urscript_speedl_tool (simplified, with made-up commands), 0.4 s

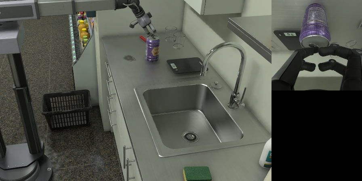R 112 738 1718, 50 86 13, -25 0 97, 0, tips 0 0 147, 18 11 108, -18 11 109, -18 -11 109. Camera 908, 1 56 83, 100 -1 0

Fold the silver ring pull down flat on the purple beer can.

speedl(in_tool([0.017, 0.011, 0.012, 0.00, 0.17, -0.02]), a=5)
rq_move(255)
set_thumb([0.000, 0.000, 0.000])
set_index([0.000, 0.000, 0.000])
set_middle([0.000, 0.000, 0.000])
set_ring([0.000, 0.000, 0.000])
